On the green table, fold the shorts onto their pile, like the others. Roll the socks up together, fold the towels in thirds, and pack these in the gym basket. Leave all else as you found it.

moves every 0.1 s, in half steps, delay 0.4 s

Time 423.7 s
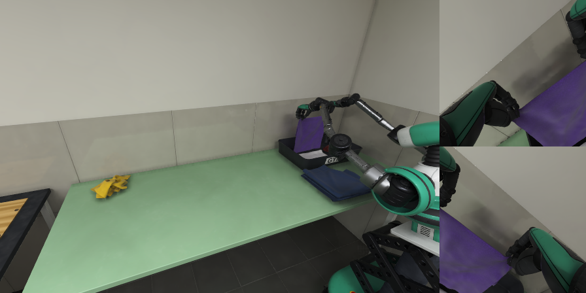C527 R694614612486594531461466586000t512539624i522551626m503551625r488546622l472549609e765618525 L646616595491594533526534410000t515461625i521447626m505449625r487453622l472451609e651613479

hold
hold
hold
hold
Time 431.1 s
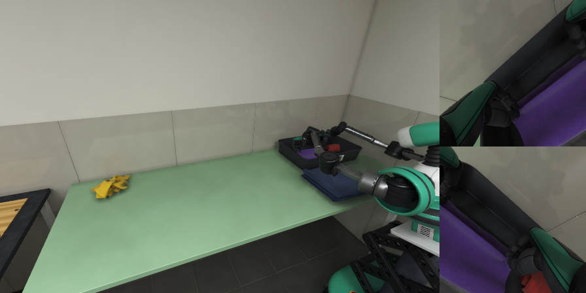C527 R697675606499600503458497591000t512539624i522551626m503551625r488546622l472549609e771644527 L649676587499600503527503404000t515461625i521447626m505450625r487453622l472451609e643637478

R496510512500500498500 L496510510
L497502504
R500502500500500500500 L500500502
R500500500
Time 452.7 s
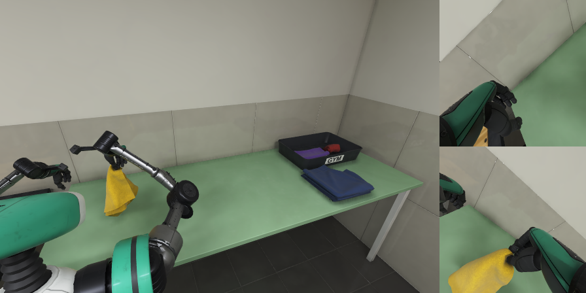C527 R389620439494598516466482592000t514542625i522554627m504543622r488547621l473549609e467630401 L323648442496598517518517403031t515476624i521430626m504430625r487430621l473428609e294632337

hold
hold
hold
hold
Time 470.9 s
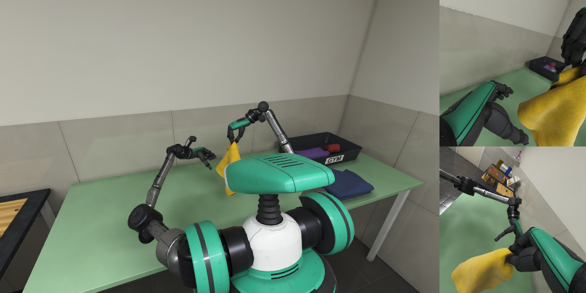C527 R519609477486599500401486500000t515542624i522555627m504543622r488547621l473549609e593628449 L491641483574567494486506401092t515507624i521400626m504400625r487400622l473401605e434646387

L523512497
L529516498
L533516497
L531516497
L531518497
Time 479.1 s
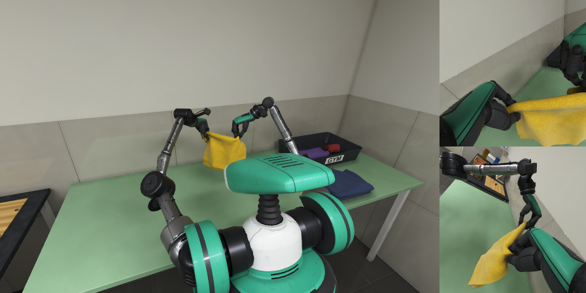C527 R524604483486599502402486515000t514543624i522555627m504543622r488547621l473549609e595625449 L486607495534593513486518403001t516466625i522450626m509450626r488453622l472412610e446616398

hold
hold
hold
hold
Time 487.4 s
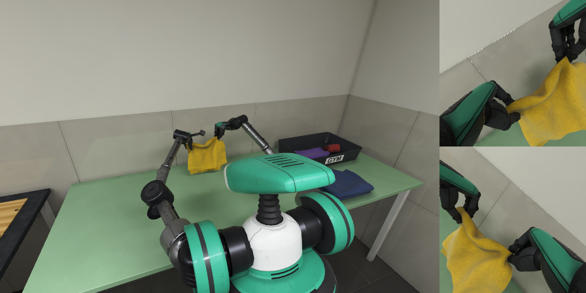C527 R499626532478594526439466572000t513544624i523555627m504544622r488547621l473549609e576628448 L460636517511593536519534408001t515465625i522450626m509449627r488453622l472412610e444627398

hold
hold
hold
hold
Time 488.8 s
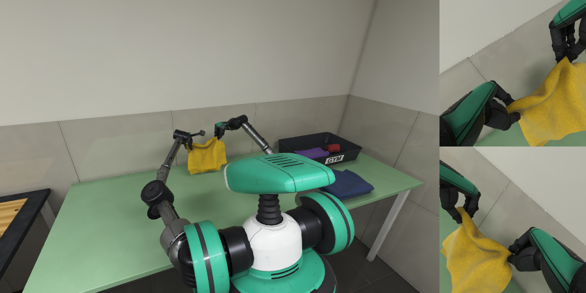C527 R499627532478594526439466572000t513544624i523555627m504544622r488547621l473549609e576628448 L459637518511593536519534408001t515465625i522450626m509449627r488453622l472412610e444628398

R512538476496506497500 L506540473493498503500
R515536468495506495500 L511536465494498501500
R514534464493504495500 L514534464492498501500
R514534464493504495500 L511534465492500501500
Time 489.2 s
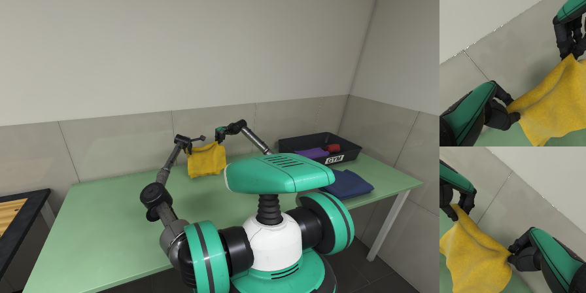C527 R500636533481595525442468575000t513544624i523555627m504544622r488547621l473549609e579632449 L458645517508594534521532408001t515466625i522450626m509449627r488453622l472412610e443630397

R514534464494502497500 L511532467492500501500
R514534464494502497500 L513532468492500501500e482506483
R514534464492502497500 L513530468492500501500e484504483
R514534464493504495500 L513530468492500501500e485506481
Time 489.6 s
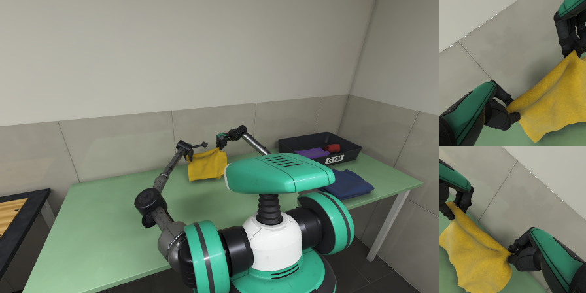C527 R503643527484596523445472578000t513544624i523555627m504544622r488547621l473549609e584639449 L460653511506595530522528407001t515466625i522450626m509449627r488453622l472412610e438634394

R512534463493504495500 L513530468492500499500
R513534466495502495500 L513532466492500499500
R513534466494502497500 L511532467492500501500
R513534466492502497500 L513530468494500501500
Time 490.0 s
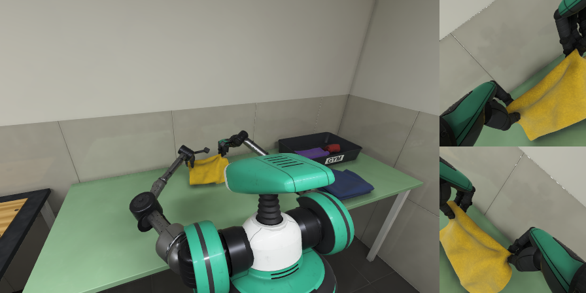C527 R506651520486597519446476580000t513544624i523555627m504544622r488547621l473549609e590644449 L462660504505597525522524405001t515466625i522450626m509449627r488453622l472412610e435636390

R512532463493502495500 L513530468494500501500
R514534464495502495500 L513530468492500501500
R514534464494502497500 L511526469492500501500
R514536464494504497500e523512493 L511524471492500501500
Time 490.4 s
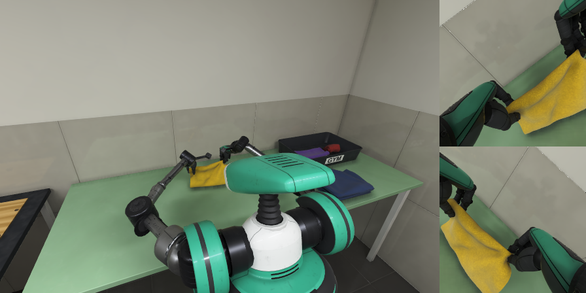C527 R508658512490598516447481582000t513544624i523555627m504544622r488547621l473549609e595649448 L465666497505598520522519404001t515466625i522450626m509449627r488453622l472412610e432638387

R512534463494502497500 L512524472494500501500
R514534464495502495500 L511526471494500501500
R513534466493502495500 L511526471492500501500
R513534466492502497500 L511524471492502499500
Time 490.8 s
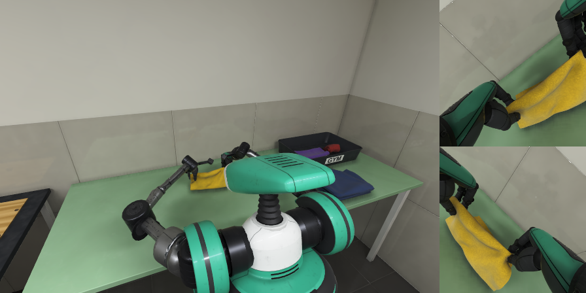C527 R511665505492599512448486584000t513544624i523555627m504544622r488547621l473549609e599653446 L467672491505599516523514404001t515466625i522450626m509449627r488453622l472412610e430640384

R513534466494502497500 L512524472492502499500
R514534464494502497500 L511524471494500501500e493502491
R514532462495502495500 L512522474494500501500e493498491
R514530462493500495500 L510518473492500499500
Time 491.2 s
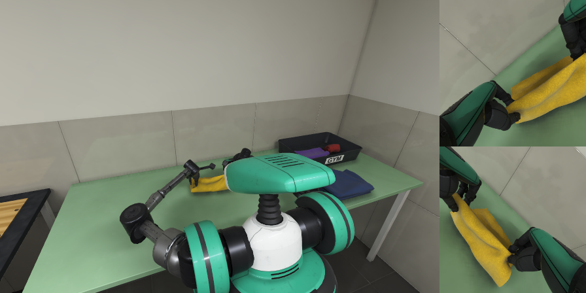C527 R514672498495600509449490585000t513544624i523555627m504544622r488547621l473549609e604656444 L469678485504599511522510403001t515466625i522450626m509449626r488453622l472412610e429642382

R514528460493500495500 L510516473492500499500
R514526462492500497500 L510512475492500499500
R511518469494500497500 L507508481494502499500
R507510481 L504504488
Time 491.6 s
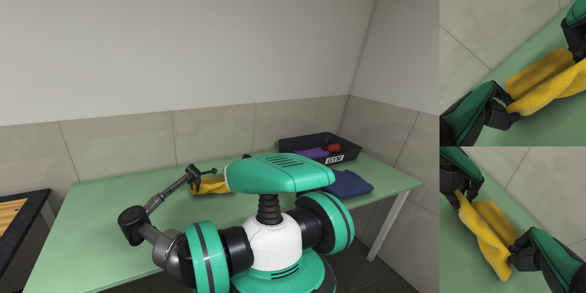C527 R516679490497600505450494586000t513544624i523555627m504544622r488547621l473549609e608659442 L471683479504600507522506403001t515466625i522450625m509449626r488453622l472412610e427643380

L503502494498500500500
hold
R500500500
hold
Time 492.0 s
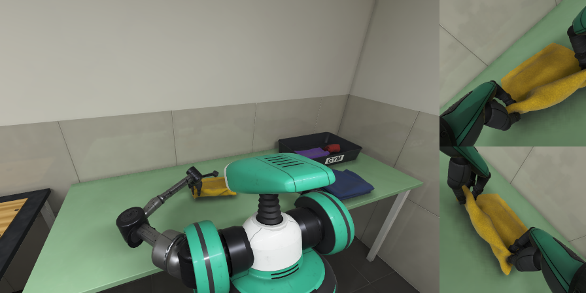C527 R519684483500600500450499586000t513544624i523555627m504544622r488547621l473549609e611661441 L473685474505600502522501402001t515466625i522450625m509449626r488453622l472412610e426643379

hold
Rt506531484i496477490m501498499r499502500l499502501 Lt504466484i497517492m496511494r500498500l500501500
Rt503511494i498491496m500508501r499510501l498508501 Lt502482493i499503498m496499499r499491500l500505501
Rt501488500i498509499m499516502r500516501l499518501 Lt500502499i499487500m498487499r498479502l501512501
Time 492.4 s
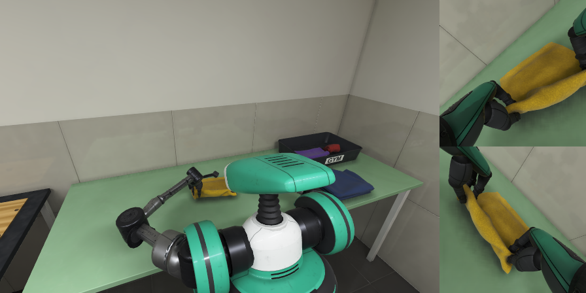C527 R519685482500600500450500586000t513544624i523555627m504544622r488547621l473549609e611661440 L474686473505600501522500402001t515466625i522450625m509449626r488453622l472412610e426644379

Rt501481500i499514499m499520503r500516500l500520500 Lt500511500i499483501m500483499r500483500l502515499
Rt502478501i498517499m500515502r501510499l501512499 Lt500514501i499482500m500484499l501509498
Ri498510498m501515501r500508499l501506499 Lt500509500i499490499m500492499r501496499l499501498
Rt500496501i498505498m502512501r500505500 Li500497499m500498500r500496500l498496499
Rt500501500 Ll499498499
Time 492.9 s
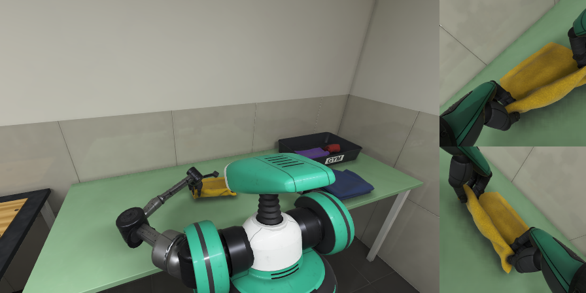C527 R519685482500600500450500586000t513542623i522557627m504550623r487556622l471558610e611661440 L474686473505600501522500402004t515464624i522446626m504444626r487443623l472421612e426643379

Ri499498499m501507501 Li500501500
R502500498i499495499m501505501 L500500498
R503500496t500501500i499493499m501504501 L501500496
R503500496i499492499
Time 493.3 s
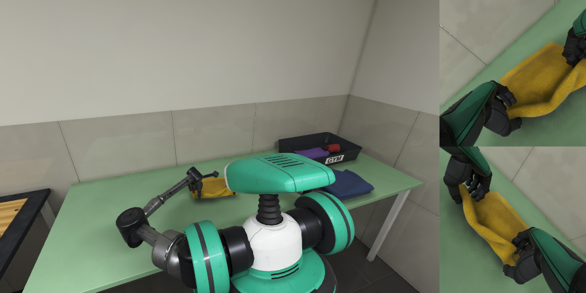C527 R519685482500600500450500586035t515522624i521575625m504569624r488569621l472571609e611661440 L474686473505600501522500402032t515476624i521430625m504430625r488432622l472428610e426643379

R501498494i499491500m501503502 L501498496
R501496494i499490500 L503496494t500499500
R501492496i499489499 L503492494
R500488498i499489499m500504502 L501488496
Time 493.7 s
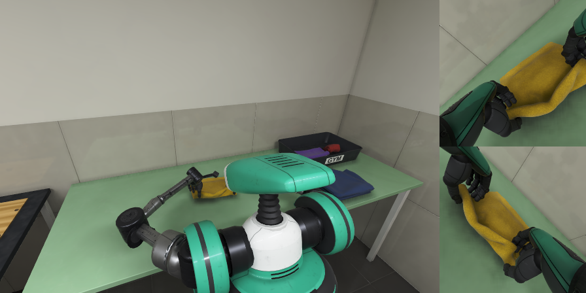C527 R520685481500600500450500586035t515524624i521577625m504571624r487570622l472571609e611661440 L474686473505600501522500402031t515476624i521431625m504430625r487431622l472428609e426644379

R502482500500502500500 L500480500
R504476501500504500500i499491498 L500470500500502502500
R507464505500506500500m500505501 L500456502499502504500
R510450512500510500500i499496499m500503500 L497442506499504508500
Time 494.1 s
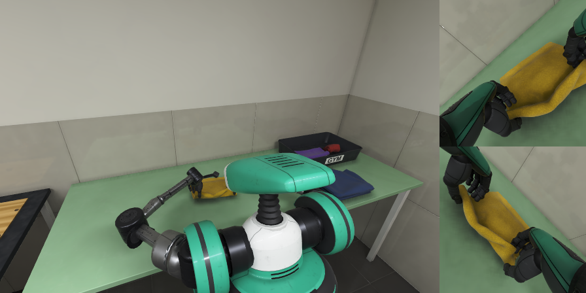C527 R520685480500600500450500587031t515524624i521573626m505569625r487570622l472571609e612661440 L474685472505600501522500402031t515476624i521431625m504430625r487431622l472428609e426643378

R508452528500512500500i499499500 L495444519499504508500
R501468549500512500500i499501500m500499499e479476515 L488462539
R492486564498510500500i500502500 L484484554498502502500
R487496571498510500500i500503501m500498500 L482496564498504500500e527490535
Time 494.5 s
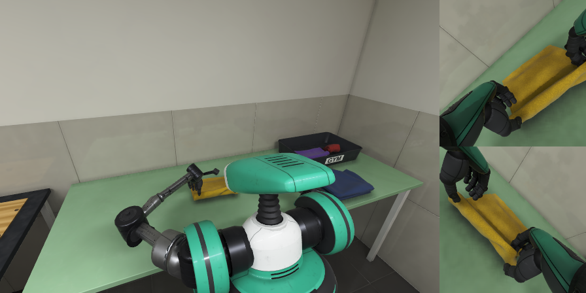C527 R521680481500600500452500588029t515524624i521564624m504572627r487570622l472571609e611660441 L474680472504600501521500402030t515475624i521431625m504430625r487431622l472428609e426641379

R485500573498510500500i501504501m500497500 L482502566e531490537
R485502571500510500500i501505501 L482504564500502500500
R485508569500510500500i501505501m501496499 L482510562500502500500
R483516568500510498500i500505501m501496499 L482518564500502500500
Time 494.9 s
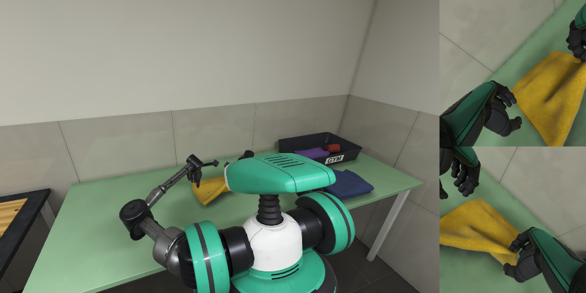C527 R521673489500600499459501591029t515524624i520564624m504573626r487570622l472571609e607655444 L471672479500600500519500402030t515475624i521431625m504430625r487431622l472428609e430638384

R482526564500508498500 L482528562500502500500
R481534560500506500500i500504500m500496498 L483538560498502500500
R486532548500506500500m500495498 L486536548
R491524533 L491528533
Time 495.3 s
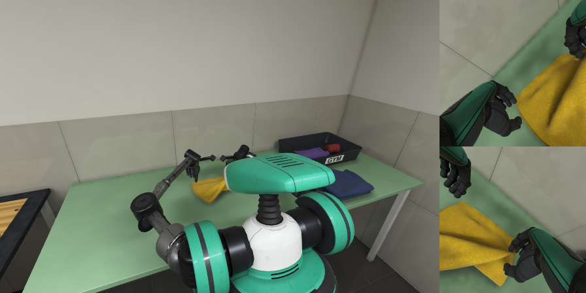C527 R518674504500600497466503594030t515524624i521567625m504572626r487570622l472571609e598653446 L468673492500600498516498401030t515475624i521431625m504430625r487430622l472428609e437637392

R494512515502502500500i500502501 L496514516
Ri500499500m500501500
Ri500498500m500502501 L500500500
Rm500502501
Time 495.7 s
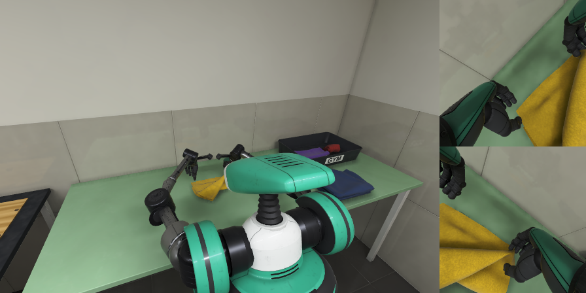C527 R515680516501600496470505595030t515524624i521570625m504569625r487570622l472571609e589652447 L465679504501600496515496401030t515475624i521431625m504430625r487430622l472428609e446638400

Ri500499500
Rt500497500i500502500m500504500r500503500l500504500
R500498500500494500500t500496500i500503500m500504500r500504500 L500498500
R498496498502484500500
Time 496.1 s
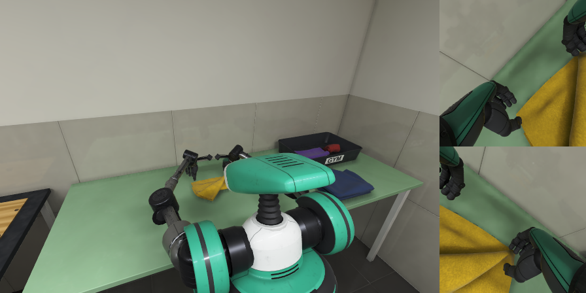C527 R514681518501600496471504596030t515524624i521571625m504568625r487570622l472571609e587652447 L464681506501600497515497401030t515475624i521431625m504430625r487430622l472428609e448639401

R497494495502474500500
R495494493502468502500
R495494495502466502500
R495496495502464500500
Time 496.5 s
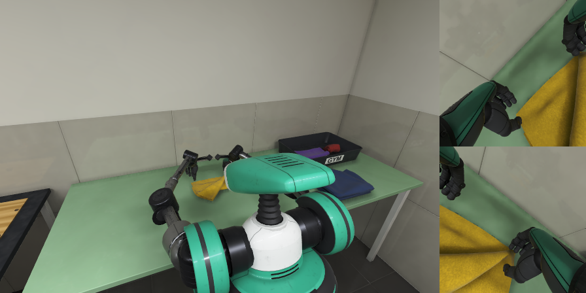C527 R514681518501600496470504595035t515522624i521572625m504572625r487572622l472575609e587652447 L464681506501600497515497401030t515475624i521431625m504430625r487430622l472428609e448639401

R495500495502462500500e510496502
R496504497502464502500
R496508497502468502500
R496512497502472502500
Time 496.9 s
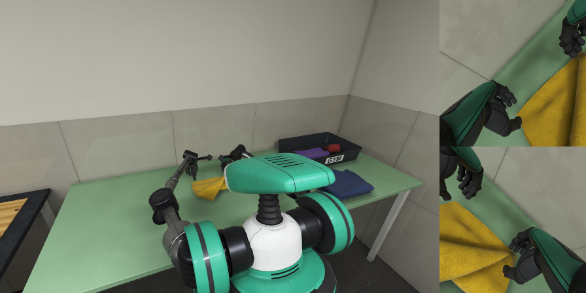C527 R513680517501600498451502587037t515520624i521573625m504573625r487574622l472575609e590652447 L464681506501600497515497401030t515475624i521431625m504430625r487430622l472428609e448639401

R498520498502482502500
R500524498
R500522498
R500514500
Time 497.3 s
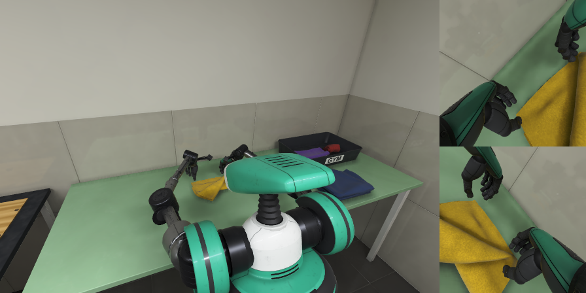C527 R512681517501600500431501572037t515520624i521573625m504573625r487574622l472575609e591652447 L464681506501600497515497401030t515475624i521431625m504430625r487430622l472428609e448639401

hold
hold
hold
Rt500506500i500495500m500495500r500495500l500495500
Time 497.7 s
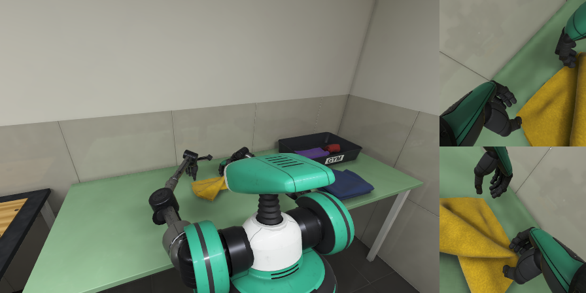C527 R512685516500600500425500566037t515520624i521573625m504573625r487574622l472575609e592654446 L464681506501600497515497401030t515475624i521431625m504430625r487430622l472428609e448639401

hold
Rt500505500i500495500m500495500r500495500l500495500
Rt500505500i500494500m500495500r500495500l500495500
Rm500495500r500495500l500495500
Rt500504500i500494500m500495500r500495500l500495500
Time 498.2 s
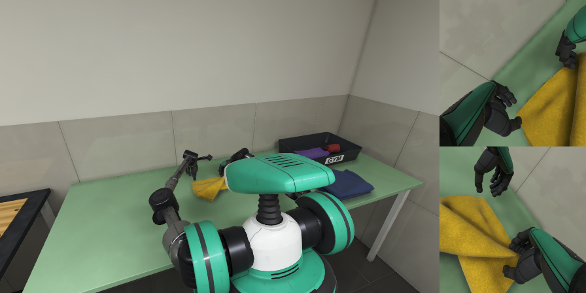C527 R512686516500600500425500567035t515521624i521572626m504571625r487573622l472574609e592655446 L464681506501600497515497401030t515475624i521431625m504430625r487430622l472428609e448639401

Rt500505500i500494500m500495500r500495500l500495500
Ri500494500m500495500r500495500l500495500
Rt500505500i500494500m500495500r500495500l500495500
Rt500505500i500494500m500495500r500495500l500495500
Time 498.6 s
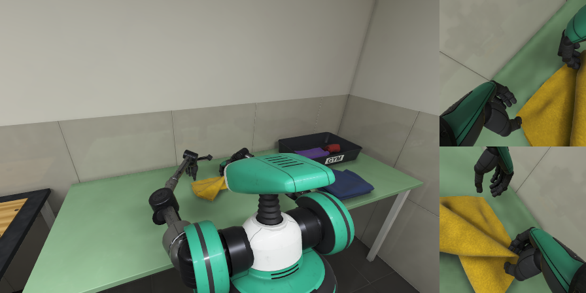C527 R512686516500600500425500567021t515528624i521564626m504564625r487565622l472567609e592655446 L464681506501600497515497401030t515475624i521431625m504430625r487430622l472428609e448639401

Rt500506500i500493500m500495500r500495500l500495500
Rt500506500i500493499m500495500r500495500l500494500
Rt500507500i500492498m500494500r500495500l500494500
Rm500494499r500495500l501494500
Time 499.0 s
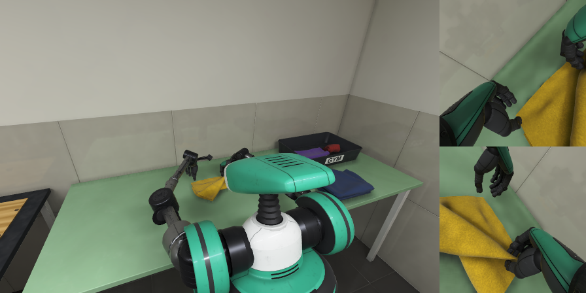C527 R512686516500600500425500567010t515532625i521557626m504558625r487559622l472561609e592655446 L464681506501600497515497401030t515475624i521431625m504430625r487430622l472428609e448639401

Ri499495499r500494500
Rt501521493i498489496m500494497
Rt503535485i497482492m501491495l500499500
Rt505543477i497476488m501488493
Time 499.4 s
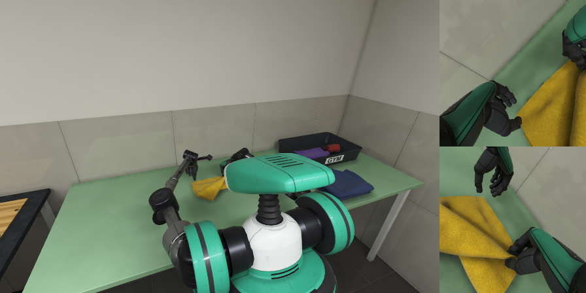C527 R512686517500600500425500567003t515535626i522553626m504553626r487553622l472553609e592655446 L464681506501600497515497401030t515475624i521431625m504430625r487430622l472428609e448639401

Rt505542478
hold
hold
hold
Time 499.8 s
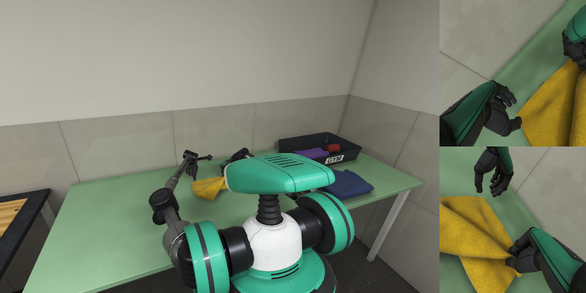C527 R512686516500600500425500567000t515536626i522552626m504552626r487547622l473549609e592655446 L464681506501600497515497401030t515475624i521431625m504430625r487430622l472428609e448639401

R503492494500502500500
R506482489
R509470481498504500500
R510462475498506500500
R513462470500506500500
